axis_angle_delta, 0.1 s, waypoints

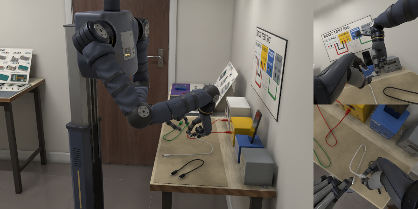R 404 0 126, -75 4 -66, 64 30 -71, 0, tips 16 36 124, 16 56 125, 7 45 63, -10 43 56, -22 42 51. L 360 25 149, 76 -14 -63, -64 -30 -71, 14, tips 15 -26 124, 15 -67 125, 6 -43 74, -10 -40 66, -22 -39 60. Base. Camera 686 -1323 685, -30 90 -30, 95 32 1

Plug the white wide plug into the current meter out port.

right position: 0.0 0.0 0.0; rotation: 0.01 -0.63 -0.78 0.2; gripper: 0.0; thumb: 0.2 0.7 -0.2; index: 0.1 -0.6 -0.2; middle: 0.0 0.0 0.1; ring: 0.0 -0.1 0.1; little: 0.0 0.0 0.0
left position: 0.0 0.0 0.0; rotation: 0.22 0.86 -0.46 0.9; gripper: 1.5; thumb: 0.1 0.0 0.0; index: 0.0 0.0 0.0; middle: 0.0 0.0 0.1; ring: 0.0 0.0 0.1; little: 0.0 0.0 0.0
base: 0.0 0.0 -0.1
